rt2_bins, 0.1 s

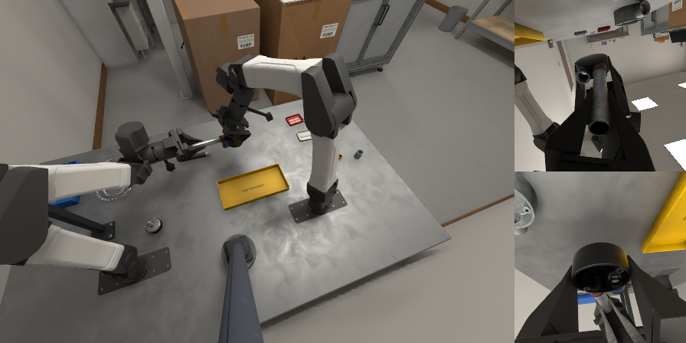R 364 -98 96, -11 51 -86, -98 -19 1, 64. L 358 21 114, 18 -97 -17, 92 10 38, 19. Camera -96 -22 630, 48 -17 -86, -33 -94 0

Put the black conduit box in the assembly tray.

0 128 128 128 128 128 128 70 128 128 128 137 85 119 224
